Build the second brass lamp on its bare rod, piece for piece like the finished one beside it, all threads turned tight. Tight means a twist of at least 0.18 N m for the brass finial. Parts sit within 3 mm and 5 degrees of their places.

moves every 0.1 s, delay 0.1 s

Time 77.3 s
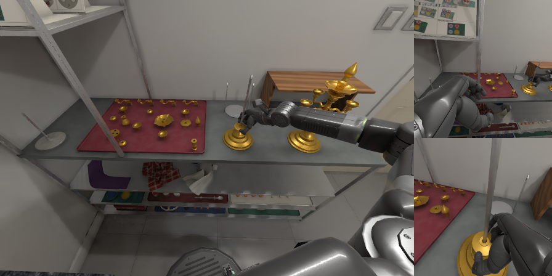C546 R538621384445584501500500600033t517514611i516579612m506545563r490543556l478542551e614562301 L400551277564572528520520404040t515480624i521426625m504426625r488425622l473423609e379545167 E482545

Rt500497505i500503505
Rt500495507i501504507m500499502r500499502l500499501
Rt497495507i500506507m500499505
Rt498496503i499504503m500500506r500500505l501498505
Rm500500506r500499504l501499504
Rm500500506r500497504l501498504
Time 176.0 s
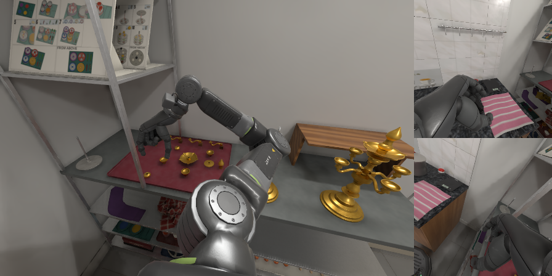C532 R462575347498597477402503521037t515511625i515582626m506544574r490540566l479539559e551570348 L412556159503572570595520476040t515480624i521426625m504426625r488425622l473423609e502551093 E418532

R522502541505513493500t500510500i500489500e510497493
R524503545506515491500t500509500i500487500e507496495
R525503546506515491500t500509500i500494500e506496496
R525503546506515491500t500505500i500493500
R525503547506515491500t501504499i501493499
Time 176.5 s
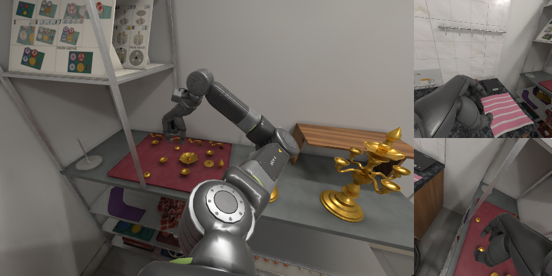C532 R476576371508599485412514546017t515525625i515569626m506544574r490540566l479539559e554567346 L412556159503572570595520476040t515480624i521426625m504426625r488425622l473423609e502551092 E418532

R525501547507516491500t500502500i500496500
R525502546507516491500t500503499i500496499e501490500
R525503546507515491500t501508499i501493498m500500498r500500498l500501499e498492502
R524503546506515491500t500501500i500501500m500500501r500500501l500501500
R524503546506515491500r500500501
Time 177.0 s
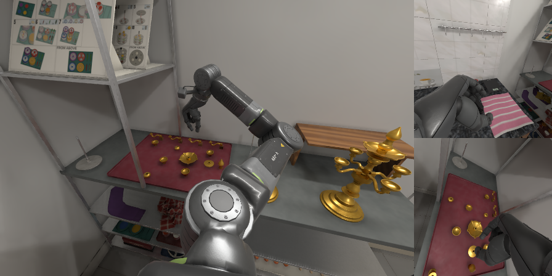C532 R491578396520598491432520570006t515531624i516560624m506544573r490540565l479539559e554562346 L412556159503572570595520476040t515480624i521426625m504426625r488425622l473423609e502551092 E418532

R524502547507515491500i499505501l500500501
R524503547507515491500t500499500
R524503546507515491500
R524503547507515491500e486493510
R524502548507515491500
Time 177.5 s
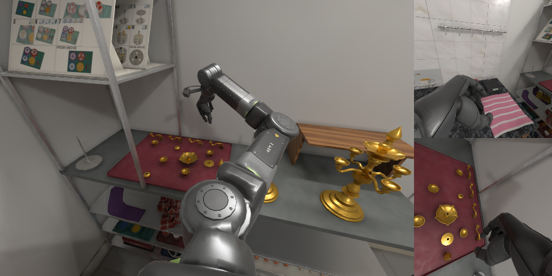C532 R505579420533594493458521588011t515528624i515565625m506544575r490540566l478539560e549556350 L412556159503572570595520476040t515480624i521426625m504426625r488425622l473423609e502551092 E418532

R523503548507515491500
R523503547507515491500
R523503546507515490500
R521508542507515490500
R517515537507515491500
